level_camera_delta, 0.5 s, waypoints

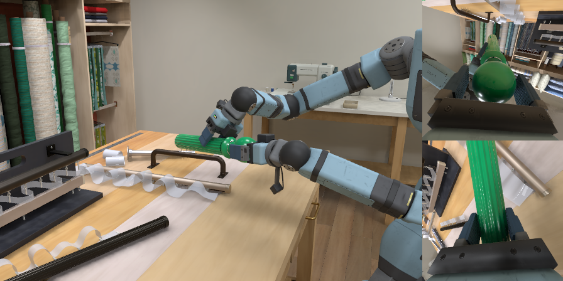R 0 344 1198, -57 81 14, 75 44 50, 49. L 100 327 1069, -62 15 77, -79 -8 -61, 85. Camera 546, 0 27 96, 100 0 0

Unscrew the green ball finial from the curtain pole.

R501499499500500500490 L499500502423519598500
